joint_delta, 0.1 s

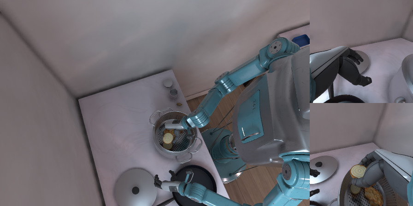R joints 31 -1 -53 94 -6 -81 92, 468 76 233, 14 49 -86, 91 -41 -8, 47, tips 15 16 124, 21 77 125, 4 77 125. L joints 3 35 -21 95 24 -33 64, 476 250 130, 27 -56 -78, -90 -43 0, 59, tips 15 -10 124, 21 -84 125, 4 -84 125. Torso joints 480. Base. Camera 513 338 1380, 3 -36 -93, -100 -8 0

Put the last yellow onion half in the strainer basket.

R492505499485502522499485t501509499i500494499m500497500 L500500500500500501500499t500500500i500500500m500501500 B500500500
